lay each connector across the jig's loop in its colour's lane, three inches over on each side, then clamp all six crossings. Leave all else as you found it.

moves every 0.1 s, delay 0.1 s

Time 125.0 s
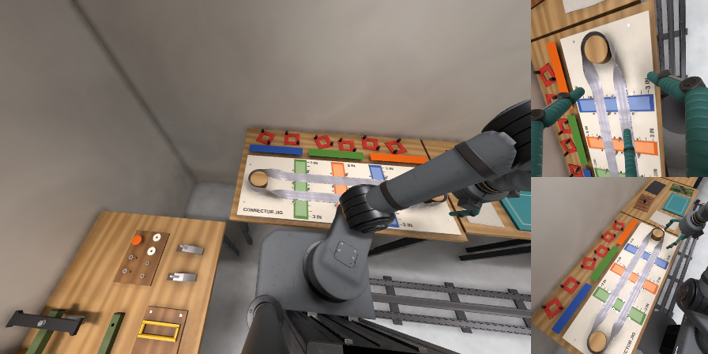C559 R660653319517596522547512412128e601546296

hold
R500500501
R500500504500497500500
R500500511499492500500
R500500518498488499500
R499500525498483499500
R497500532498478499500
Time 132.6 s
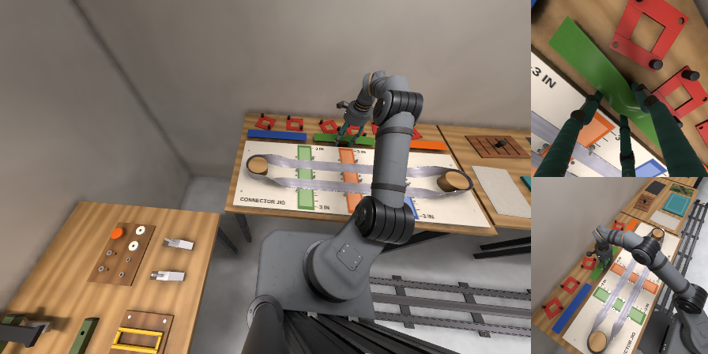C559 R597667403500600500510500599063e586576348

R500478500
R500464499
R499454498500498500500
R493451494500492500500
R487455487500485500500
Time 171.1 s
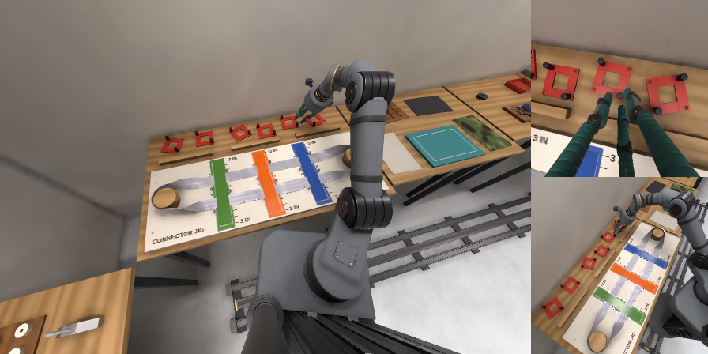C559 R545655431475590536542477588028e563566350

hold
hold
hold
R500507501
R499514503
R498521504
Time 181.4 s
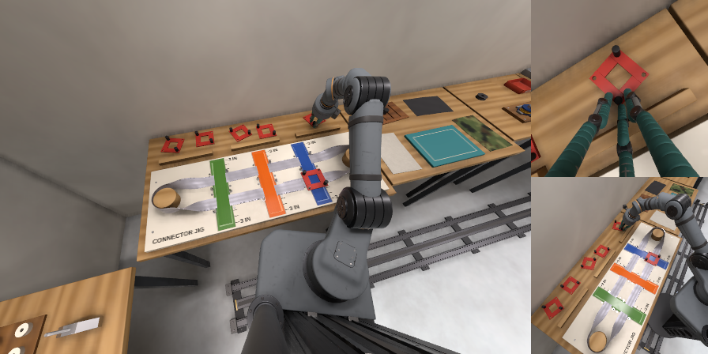C559 R567666436501591541590481540027e565570354

hold
hold
hold
hold
hold
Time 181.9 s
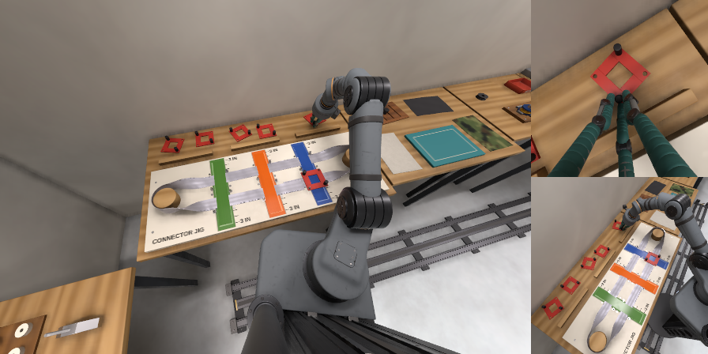C559 R567666436501591541590481540018e565570354

hold
hold
R501492500
R500481498
R500466494500497500500
R499459485500492499500
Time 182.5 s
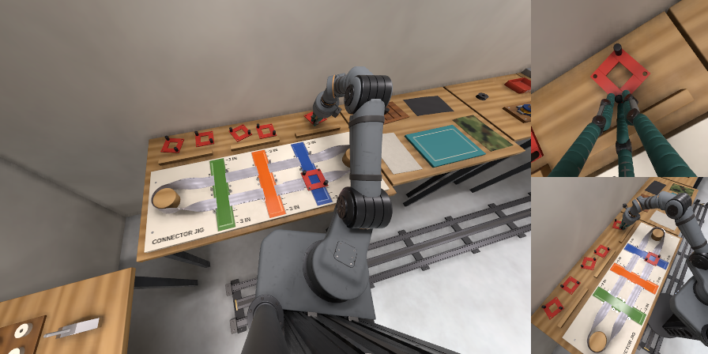C559 R567663435501591541590481540018e565568352

R499466469500484500500
R497479456500477500500
R497490449500474501500
R496497446499473501500
R495500447499472500500e522490465
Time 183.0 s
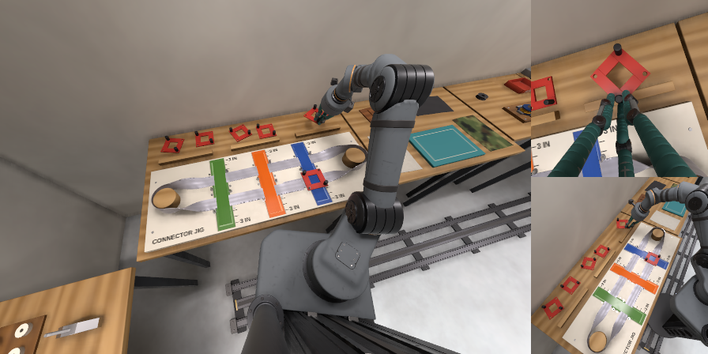C559 R565648418489591540573480566018e571554335

R495500448499472500500
R495500448499473501500
R494500450499473501500
R493500452499472500500
R492500452499472500500
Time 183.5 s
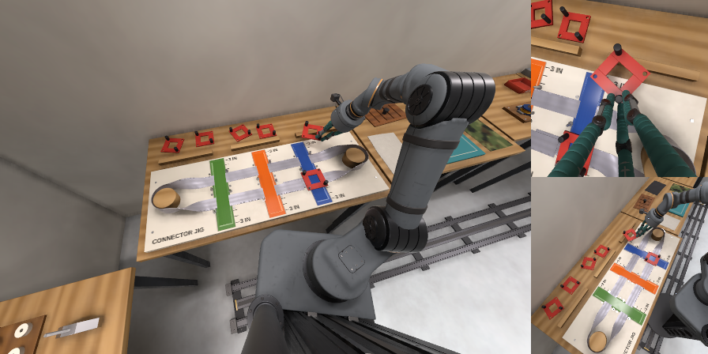C559 R563648390472591530532480593018e581549318

R491500454499475501500
R491501458499479501500
R493507468499486500500
R495513479499493500500
R497514489
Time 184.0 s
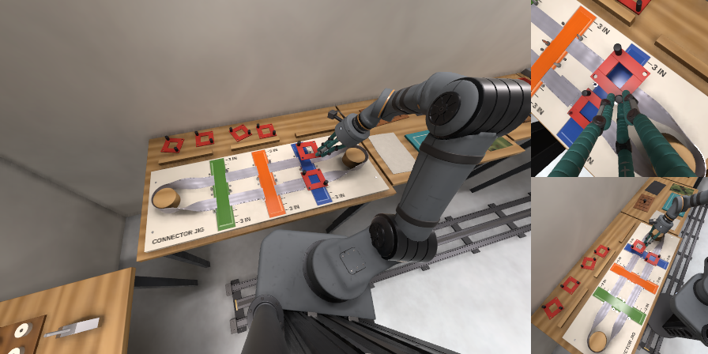C559 R559649368463591515492480598018e583546309

R500511497
R500507499
R500503500
hold
hold
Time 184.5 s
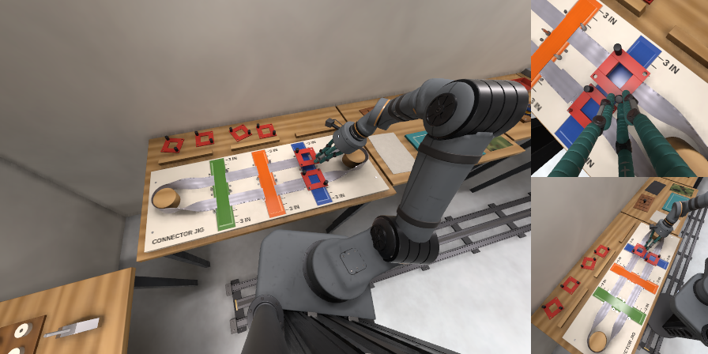C559 R558654365462591514490481598018e583547310

R500504500501499501500
R500509499501498501500
R501510499501498501500
R501509499
R500509499
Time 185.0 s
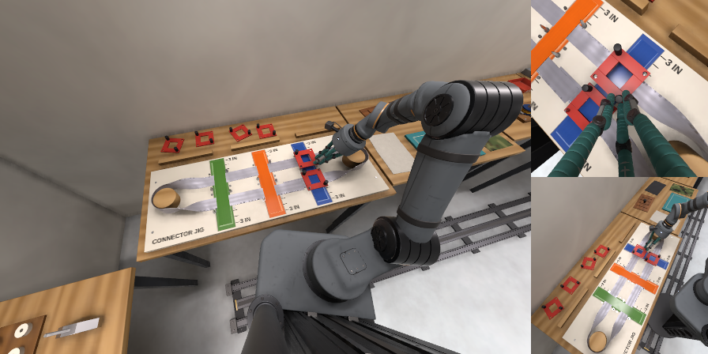C559 R558657365461591514488480597018e584549312

R500509500
R500508500
R500506500
R500504500
hold
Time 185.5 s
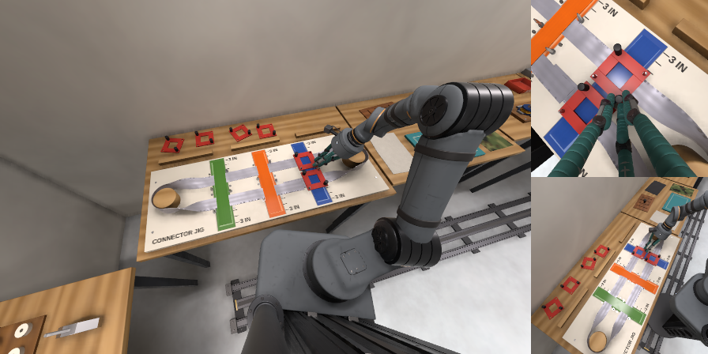C559 R558661365461591514488480597018e584551314

hold
R500505500499500500510
hold
hold
hold
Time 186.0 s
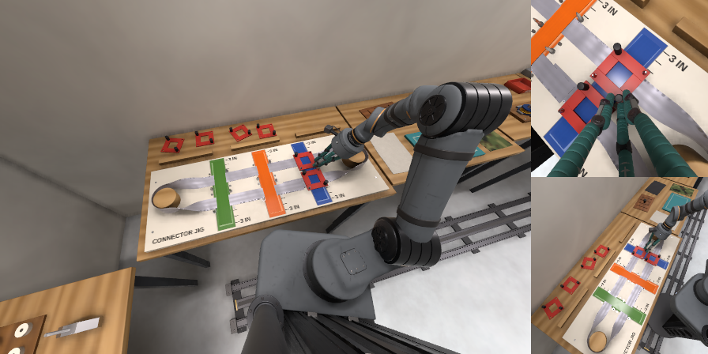C559 R559661365461591514488481597023e585551314

hold
hold
R500493500
R501482500
R497469504
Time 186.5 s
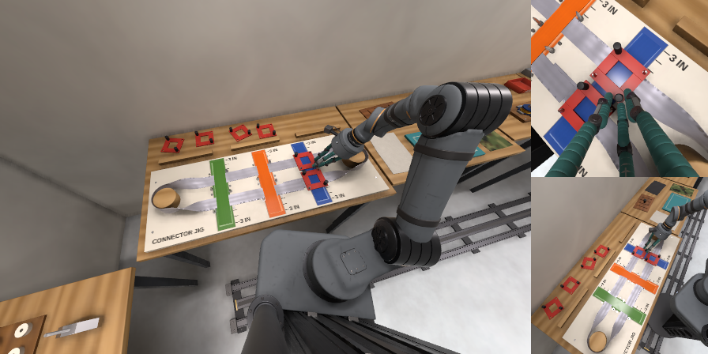C559 R559660365461591513488481597027e584550313

R488463511500500499500
R471475522
R456492531500499498500e476505521
R449503535499499498500e472511530
R449505536500500498500
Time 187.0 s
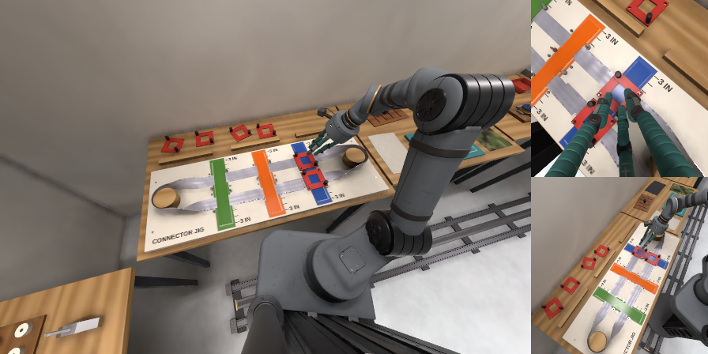C559 R548647373462592513487481597028e578547314

R449505536500500498500
R448506536
R448506535501500499500
R449506535501500498500
R449506536501500498500
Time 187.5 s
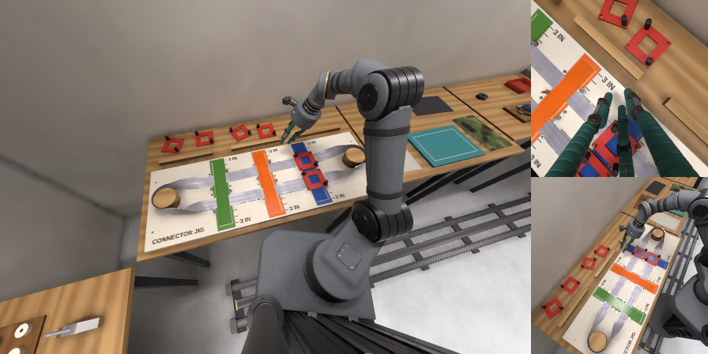C559 R520650392465593511486483597028e559555333

R449506536501500498500
R450506535501500498500
R452506534
R458505530501500499500
R465504525
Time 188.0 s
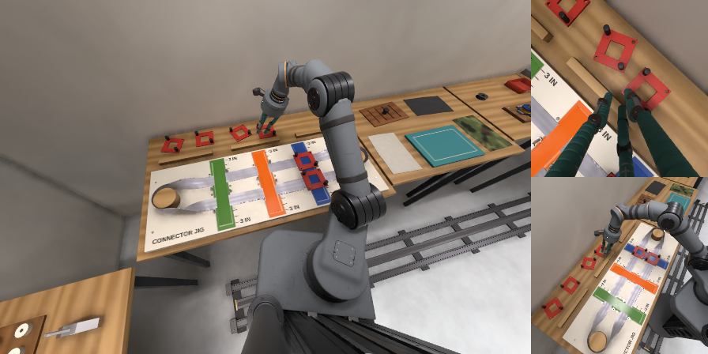C559 R493653411469594511485484597028e537568350

R476503517
R485502511
R493500507
hold
hold
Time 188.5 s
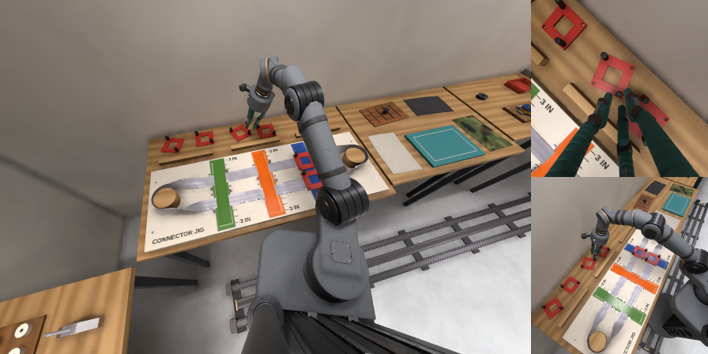C559 R481655419469595511484484597028e526577357

R500500500
hold
hold
R499507500
R498514500
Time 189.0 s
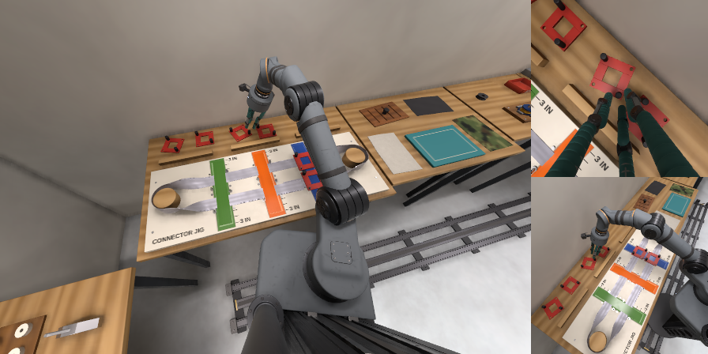C559 R481655420469594512484483597028e526577357

R496521500
R496523501
R497520500
R498513501
R499506500
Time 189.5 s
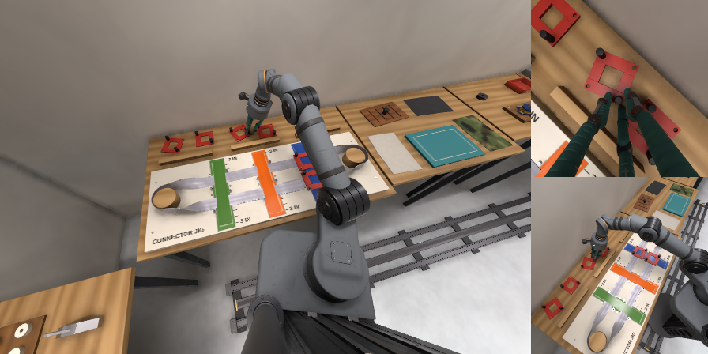C559 R480666419469594511484483597028e525581358

hold
hold
R500501500500499500472
hold
hold
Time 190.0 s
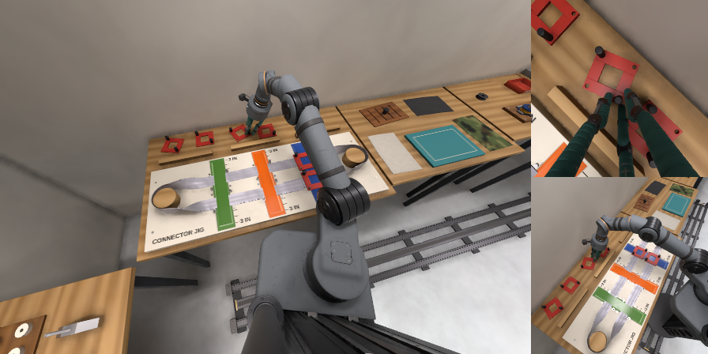C559 R480666420469594512484483597026e525582359

hold
hold
hold
hold
hold
R500491500e501500500
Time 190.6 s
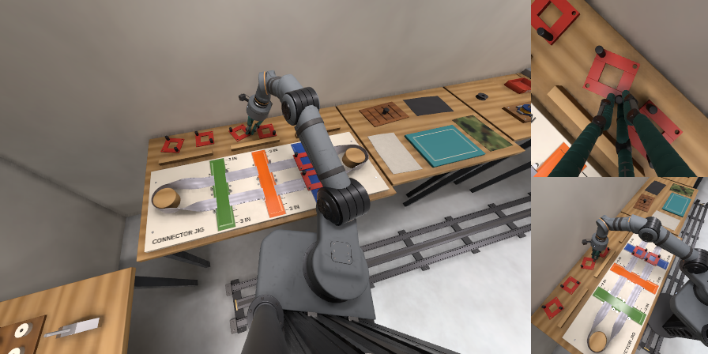C559 R479666420469594511484483597018e525582359

R500481499
R503469494500502500500
R507463486500503500500
R513469472500504500500
R518481460499506500500
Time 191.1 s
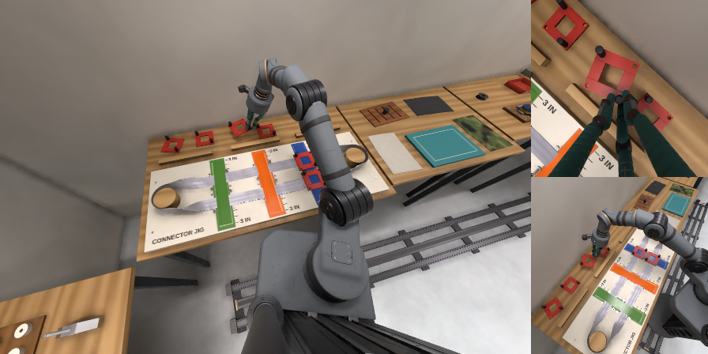C559 R481653416470594513487482597018e527574354

R521492454499507500500
R521497453499508500500
R521500452498507500500
R521500452498507500500
R521500453499507500500
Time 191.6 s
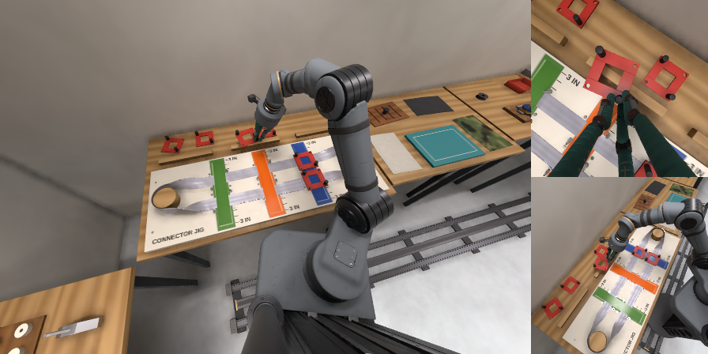C559 R493650391472594517500482598018e539555334

R521500453499507500500
R521500453498507500500
R520500453498507500500
R519500457499506499500
R517500462499505499500
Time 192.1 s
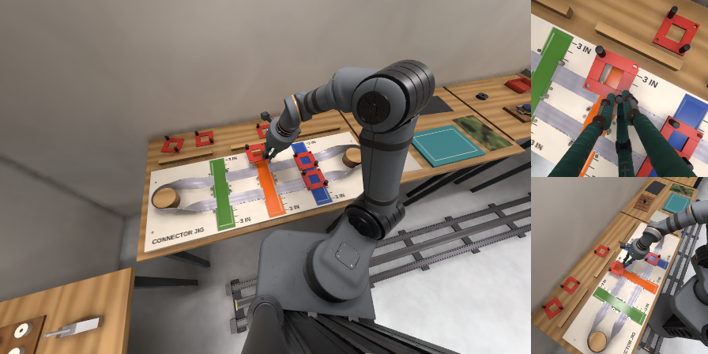C559 R504649365474594521514482597018e550544314

R513504470
R510508478499502500500
R506510488499501500500
R502509496
R500506499
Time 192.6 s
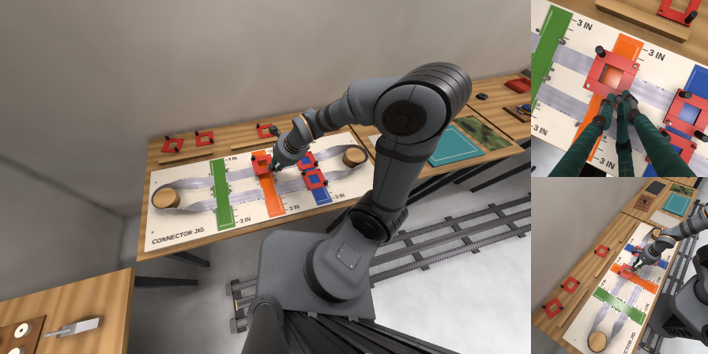C559 R509652353475594522518483597018e555541305

R500503500
hold
hold
hold
R500503498e503504498
R501507497501501501500e501505498
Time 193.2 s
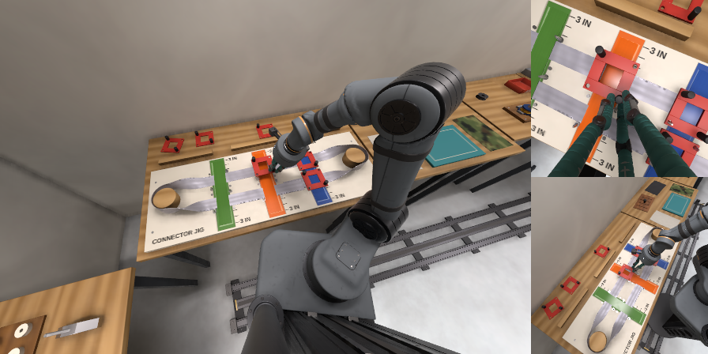C559 R509654353475595521518483597018e554541306

R501509497e498503501
R500509499
R500509500
R501509500
R500508500
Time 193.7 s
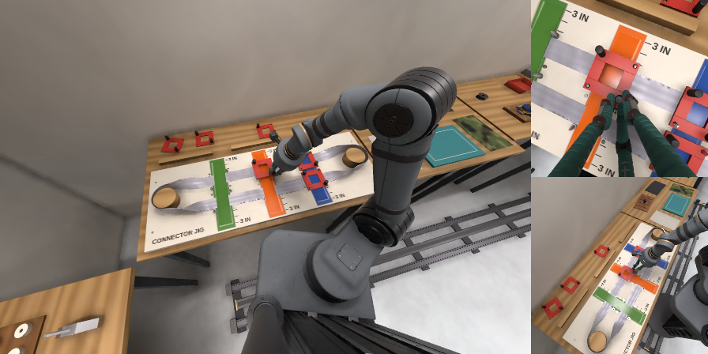C559 R510658352475594522519482597018e554543307

R499508500
R499504500
hold
hold
R500502500500500500510
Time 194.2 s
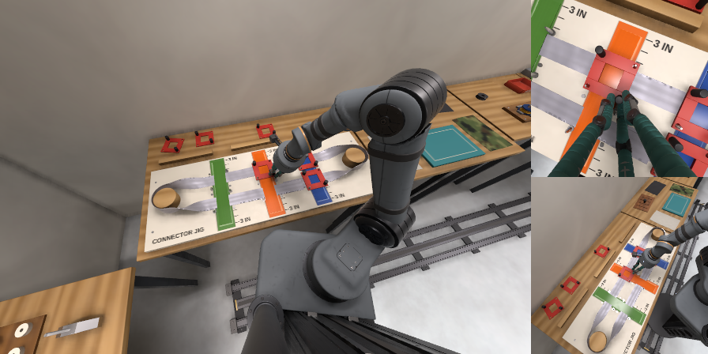C559 R510661352475594522519482597018e552545309

hold
hold
hold
hold
hold
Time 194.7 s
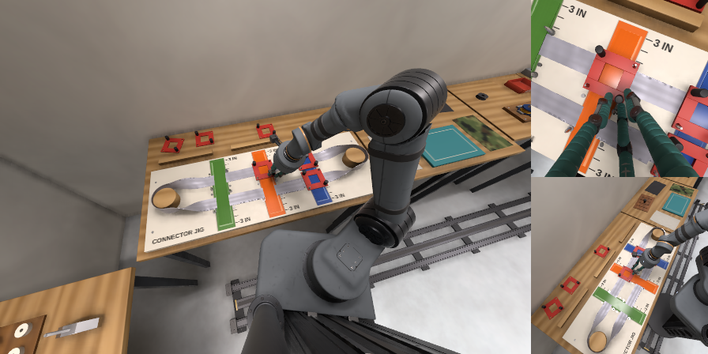C559 R510661352475594522519482597027e552545308

R500493499
R502482500
R505470507500499500500
R507465517499496500500
R505478535499492501500
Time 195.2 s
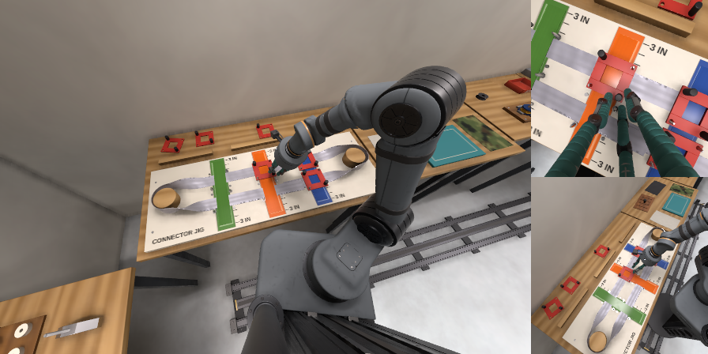C559 R511654353475594522519482597028e556542305

R503494552499489501500
R503505561500488502500
R503508561501488502500
R504508559501488503500
R503508560501487503500
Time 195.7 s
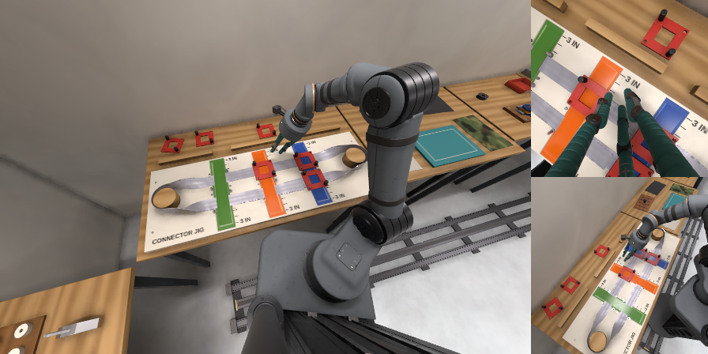C559 R513650379469594515500484599028e556549322

R503509560502488503500
R503508556502489502500
R502506548502491502500
R501506540502493502500
R501505529
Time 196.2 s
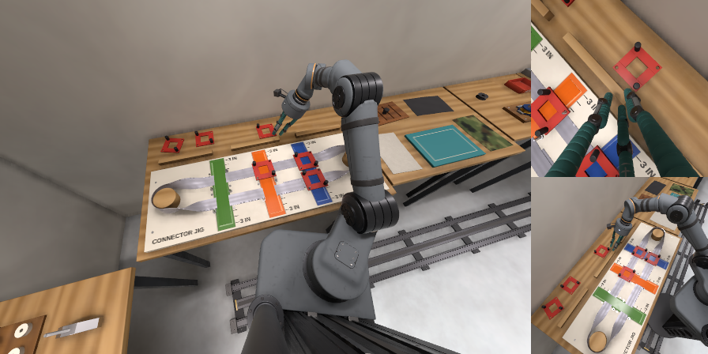C559 R514654409461592507479484596028e554567348

R501502518
R500500509502500500500
R500500504
hold
hold
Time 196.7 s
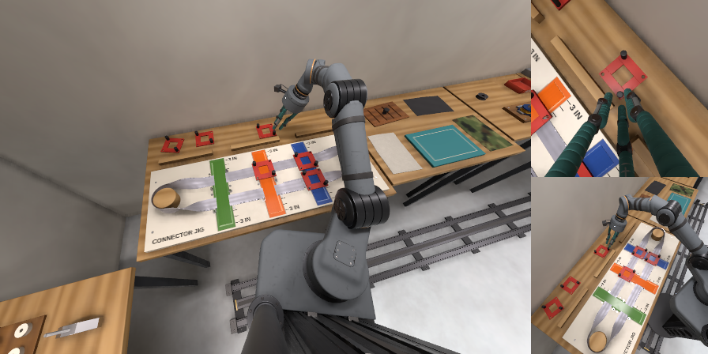C559 R515655418460591507476482595028e553574356

hold
R498507501
R496514502
R494520502
R494523502500499500500
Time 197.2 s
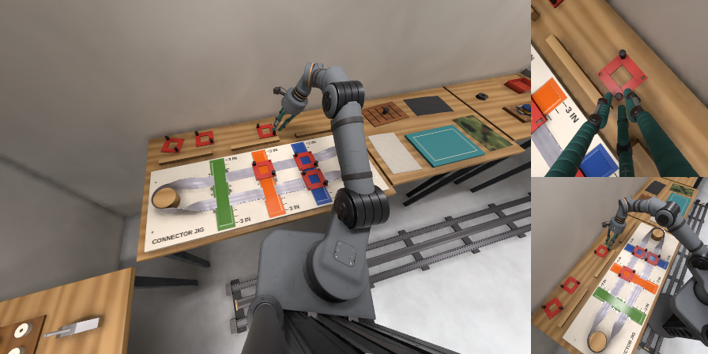C559 R514659419460591508476481595028e552575356

R496519501e499515505
R497513501e500511503
R499506500
R499503500
hold
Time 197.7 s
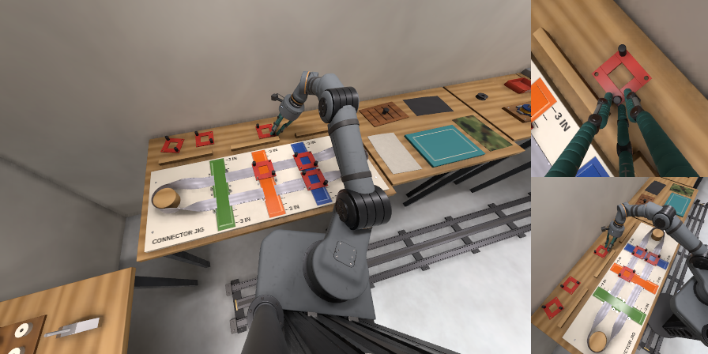C559 R512666419460591508475481595027e551581359

R499502500500500500472
hold
hold
hold
hold
hold
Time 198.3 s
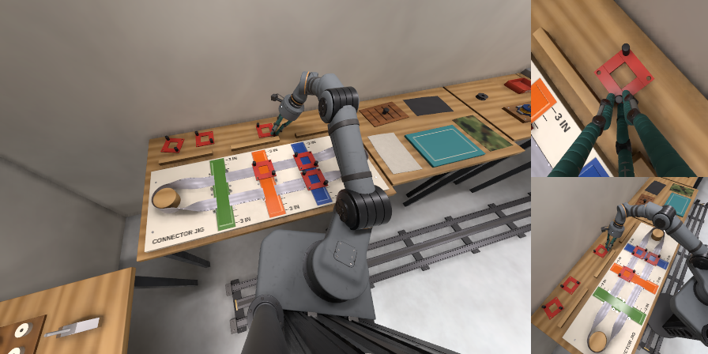C559 R512666419460591508475481595018e551581358

hold
hold
R501493501
R501482500
R500468495
R500460488
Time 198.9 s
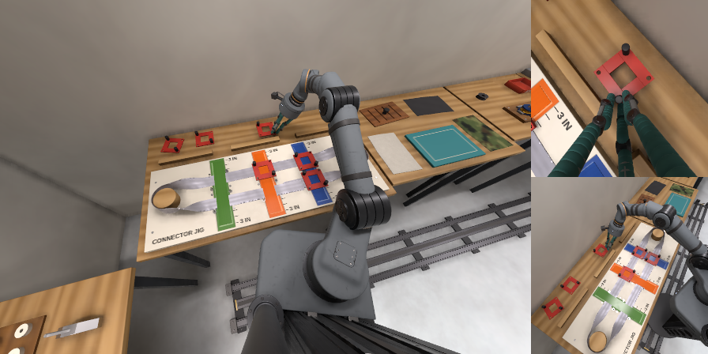C559 R512663419460591508475481595018e551579357

R501466473
R502478460
R502488451499500501500
R503495449
R502499448
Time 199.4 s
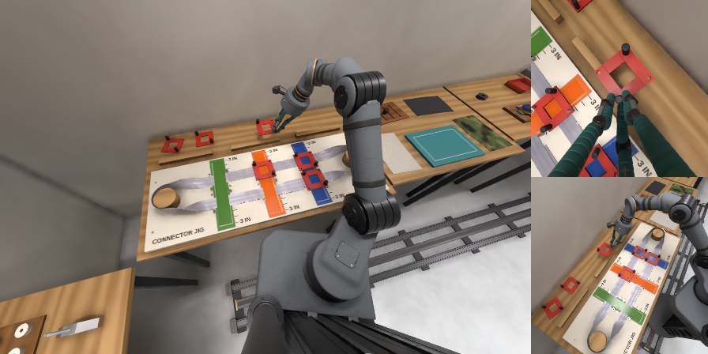C559 R513648403460591509476480595018e555562343

R502500448
R502500448
R502500449
R502499449
R502499449
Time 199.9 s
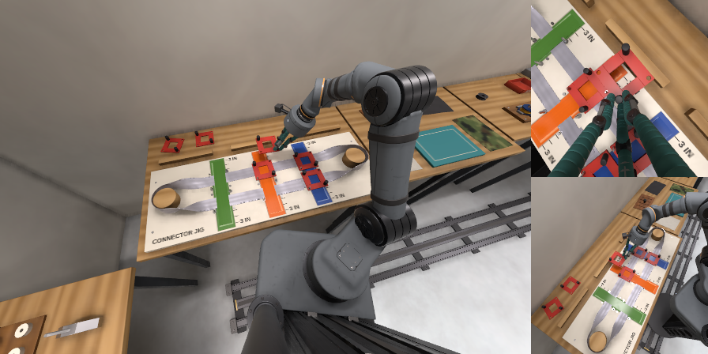C559 R514648375460591509476480595018e560549322

R502500449
R502500449e511491464
R502499449
R502499449
R502500454
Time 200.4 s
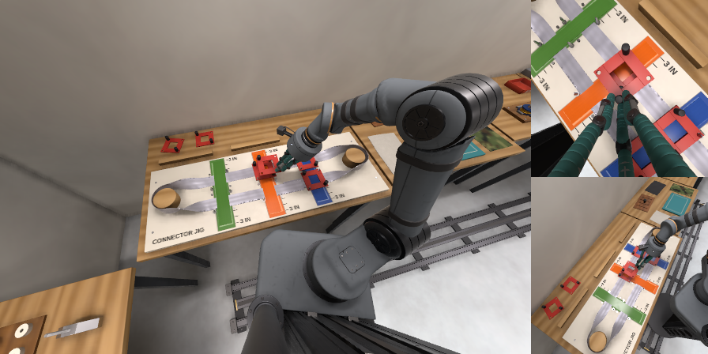C559 R515648347460591509476481595018e566542301

R502501460
R501507471
R500513482
R500514492
R500511498
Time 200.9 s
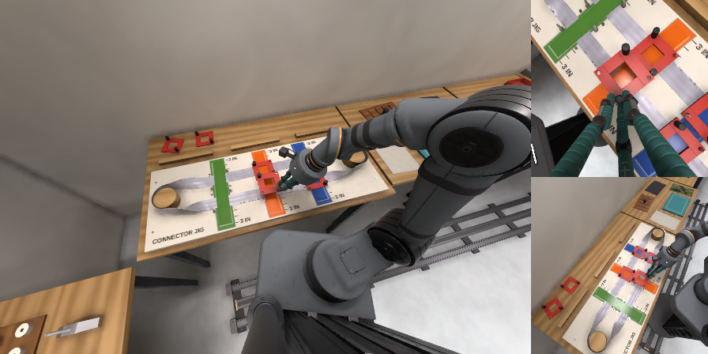C559 R516651329460591508476481595018e568540290

R500506500
hold
hold
hold
R501504499500499500500
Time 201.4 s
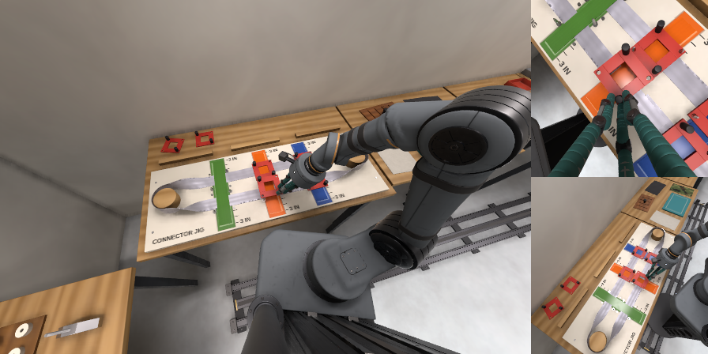C559 R516654328460591507476482595018e567541292

R503509499500497500500
R502510499
R501509500
R500509500
R500509500
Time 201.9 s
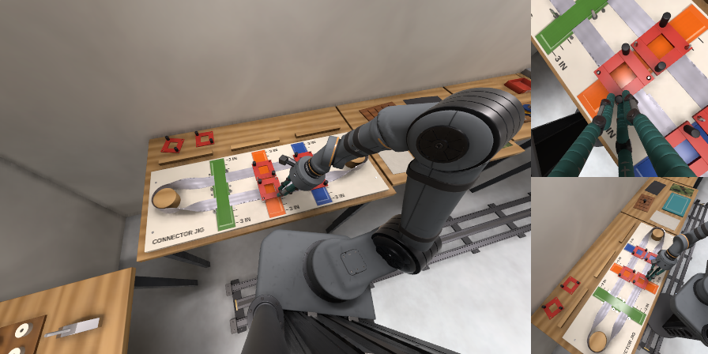C559 R517659328460592506473482595018e566543294

R500508500
R500506500
hold
R500504500500500500500
hold
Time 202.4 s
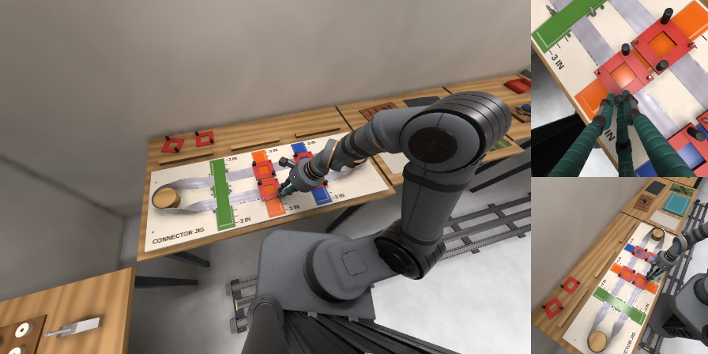C559 R517661328460591507473481594018e564545295

hold
R500505500500500499510
hold
hold
hold
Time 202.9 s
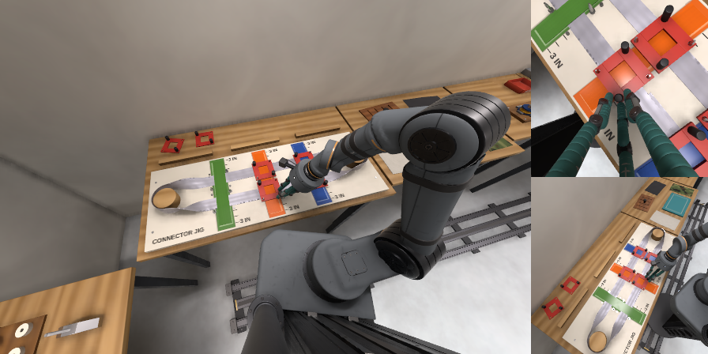C559 R517662328461592507473481594027e564545295

hold
hold
R500491500
R501480501
R497469507501498500500
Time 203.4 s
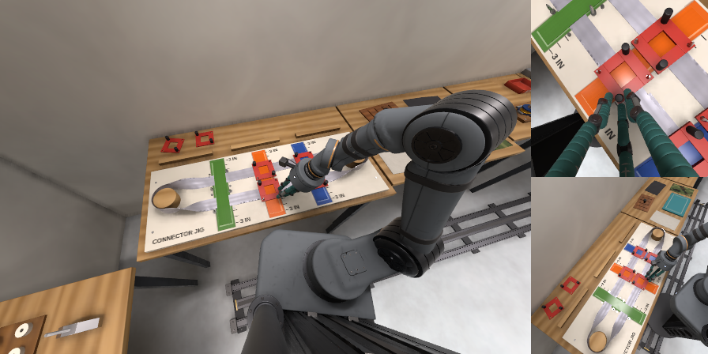C559 R517659328460592507473481594027e565544294

R488464515503496499500
R473476528506491497500
R459492538509487495500
R452502543511484493500e462512533
R451505543512484493500e459513533
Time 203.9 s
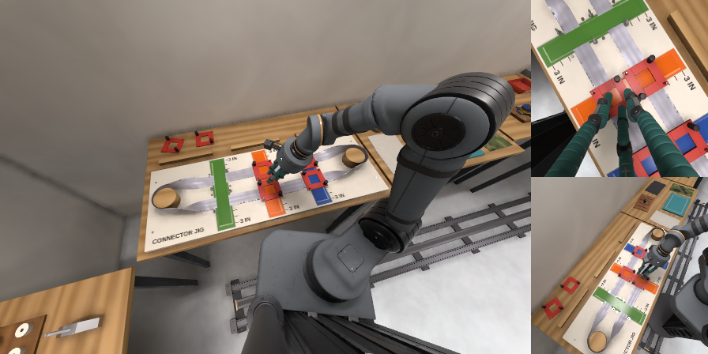C559 R504648341464593510457474587028e563540297

R452505542512484494500e458514532
R451505543512483494500
R452505543512483493500
R452505542512483493500
R451505543512484493500
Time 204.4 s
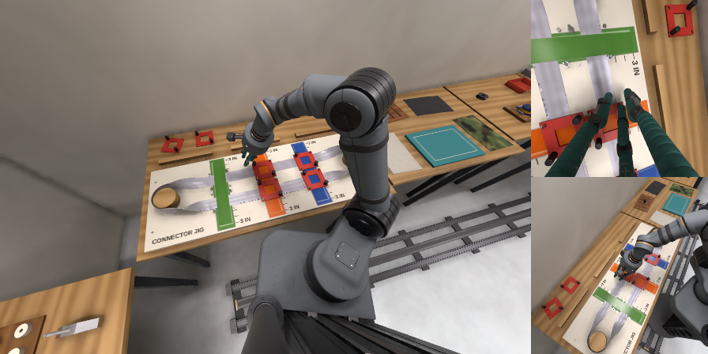C559 R478650364472594519429466562028e539548315

R452505543511484492500
R452505543511483492500
R452505543511483492500
R453505542510484492500
R454505541510484492500
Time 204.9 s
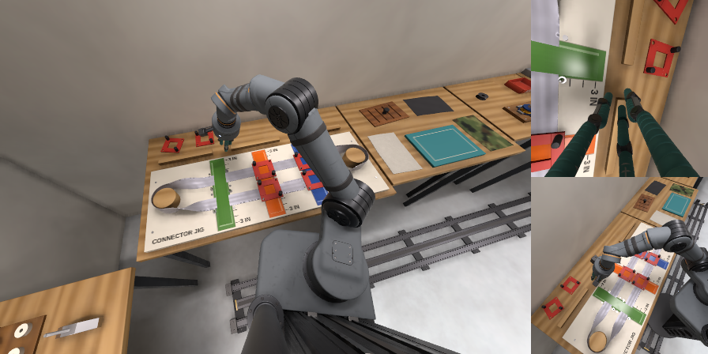C559 R453653387479594527409471531028e513560330

R459504536508488493500
R466503530506492495500
R476502521
R485501514502498500500
R493500508
